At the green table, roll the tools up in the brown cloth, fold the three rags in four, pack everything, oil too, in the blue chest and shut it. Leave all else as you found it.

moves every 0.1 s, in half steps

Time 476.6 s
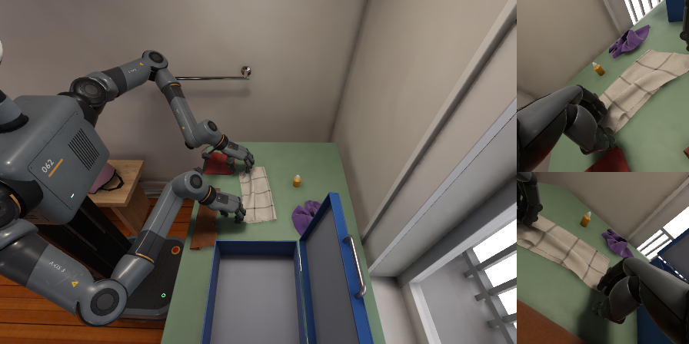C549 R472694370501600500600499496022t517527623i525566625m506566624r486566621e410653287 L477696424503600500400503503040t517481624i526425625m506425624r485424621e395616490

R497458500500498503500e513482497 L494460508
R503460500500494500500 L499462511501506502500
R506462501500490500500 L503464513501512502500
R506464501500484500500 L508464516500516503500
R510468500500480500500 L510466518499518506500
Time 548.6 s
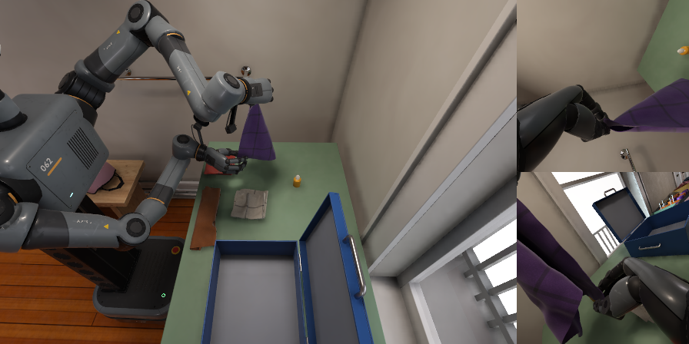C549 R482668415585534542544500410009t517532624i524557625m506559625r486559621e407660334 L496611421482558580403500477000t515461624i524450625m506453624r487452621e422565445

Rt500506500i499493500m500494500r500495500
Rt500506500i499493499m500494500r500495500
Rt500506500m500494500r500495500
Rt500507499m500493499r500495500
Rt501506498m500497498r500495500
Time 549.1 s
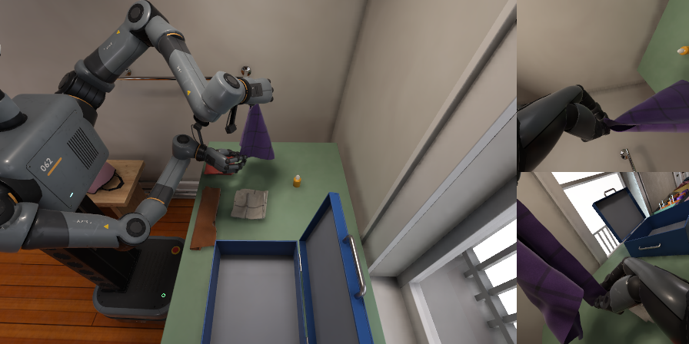C549 R482668415585534542544500410000t516537625i524552625m506551626r487551621e407660334 L496611421482558580403500477000t515461624i524450625m506453624r487452621e422565445

Rt502513496i499491497m500496497
Rt502519494i499488496m500494497
Rt503522493i499487495m500493497
hold
hold
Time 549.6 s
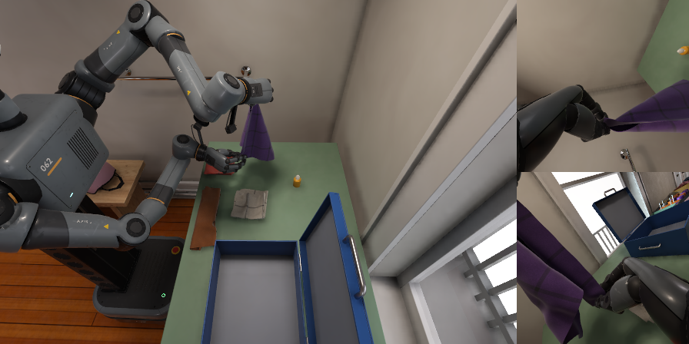C549 R482668415585534542544500410000t515538625i524551625m506551626r487548621e407660334 L496611421482558580403500477000t515461624i524450625m506453624r487452621e422565445

hold
Ri499487495
hold
hold
hold
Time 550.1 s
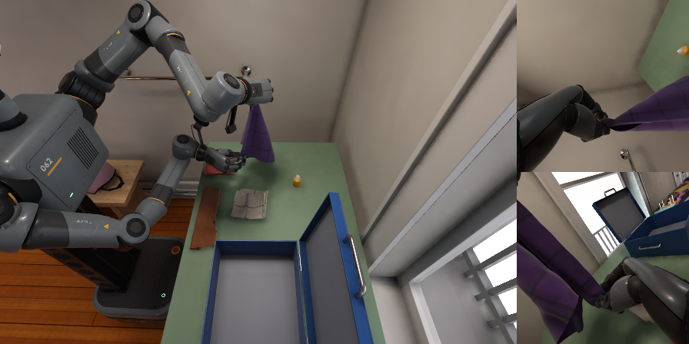C549 R482668415585534542544500410000t515538625i524551625m506551626r487548621e407660334 L496611421482558580403500477000t515461624i524450625m506453624r487452621e422565445

hold
hold
hold
hold
hold
hold
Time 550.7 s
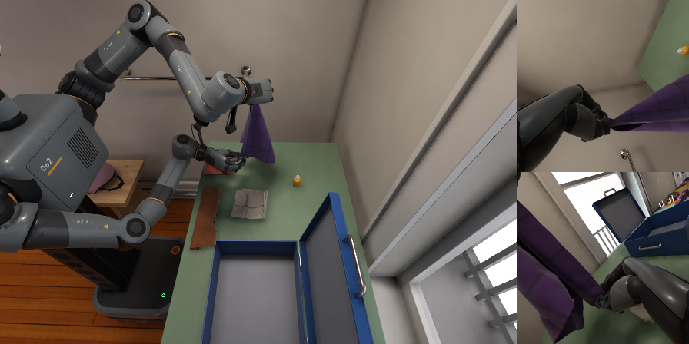C549 R482668415585534542544500410000t515538625i524551625m506551626r487548621e407660334 L496611421482558580403500477000t515461624i524450625m506453624r487452621e422565445

hold
hold
hold
hold
hold
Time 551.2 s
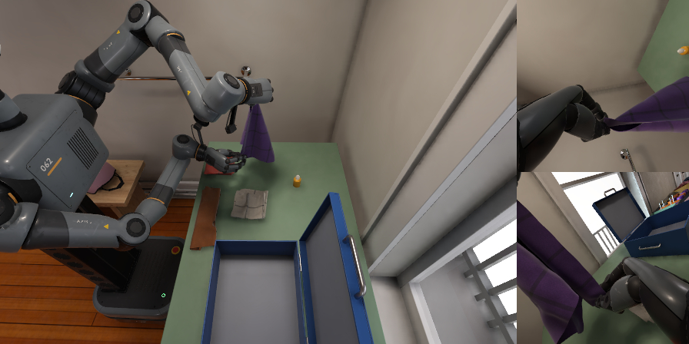C549 R482668415585534542544500410000t515538625i524551625m506551626r487548621e407660334 L496611421482558580403500477000t515461624i524450625m506453624r487452621e422565445

hold
hold
hold
hold
hold
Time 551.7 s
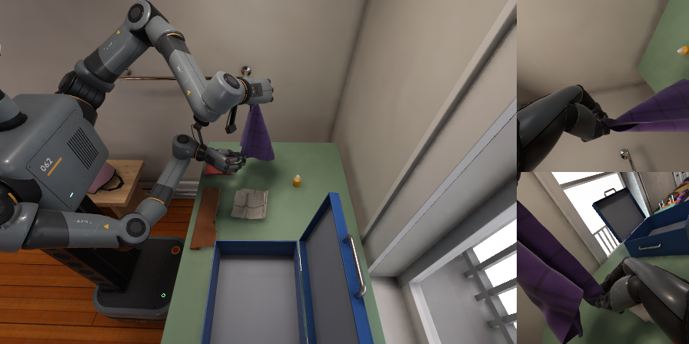C549 R482668415585534542544500410000t515538625i524551625m506551626r487548621e407660334 L496611421482558580403500477000t515461624i524450625m506453624r487452621e422565445

hold
hold
hold
hold
hold
R502498499500500503500 L498498501
